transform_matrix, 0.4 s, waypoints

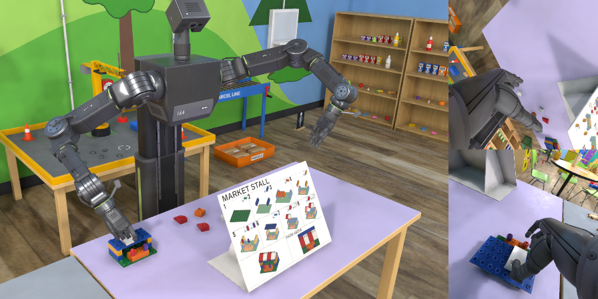R 299 -408 82, -11 39 -91, 99 -1 -12, 34, tips 13 7 93, 13 71 94, 5 36 57, -8 34 51, -17 30 50. L 496 310 301, 2 -80 -60, 53 -50 69, 81, tips 13 10 103, 18 -89 104, 3 -90 105, -11 -90 102, -24 -88 86. Base. Camera 1355 -1003 865, -67 64 -37, 68 73 3
right matrix: 0.055 0.993 -0.109 0.299 0.921 -0.009 0.390 -0.408 0.386 -0.122 -0.915 0.082; gripper: 0.034; thumb: 0.013 0.007 0.093; index: 0.013 0.071 0.094; middle: 0.005 0.036 0.057; ring: -0.008 0.034 0.051; little: -0.017 0.030 0.050
left matrix: 0.850 0.526 0.020 0.496 0.329 -0.500 -0.801 0.310 -0.411 0.688 -0.598 0.301; gripper: 0.081; thumb: 0.013 0.010 0.103; index: 0.018 -0.089 0.104; middle: 0.003 -0.090 0.105; ring: -0.011 -0.090 0.102; little: -0.024 -0.088 0.086
base: 0.000 0.000 0.000

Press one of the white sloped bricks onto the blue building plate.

right matrix: 0.055 0.993 -0.107 0.317 0.921 -0.009 0.389 -0.410 0.386 -0.120 -0.915 0.058; thumb: 0.013 0.008 0.093; index: 0.012 0.072 0.094; middle: 0.005 0.036 0.062; ring: -0.008 0.034 0.054; little: -0.017 0.031 0.050
left matrix: 0.853 0.522 0.016 0.496 0.321 -0.499 -0.805 0.309 -0.412 0.692 -0.593 0.301; middle: 0.003 -0.089 0.105
